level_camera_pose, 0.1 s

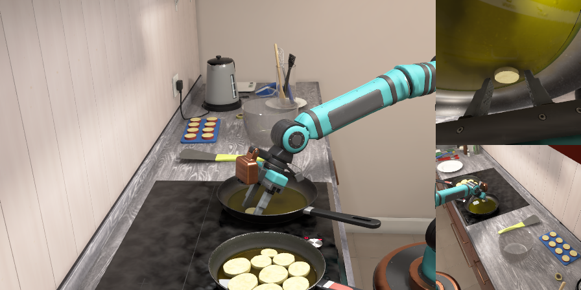R 58 694 1270, -50 83 -25, 45 0 -89, 51. Camera 717, -2 37 93, 100 5 0
R515674568450583475545500411051

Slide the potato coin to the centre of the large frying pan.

hold
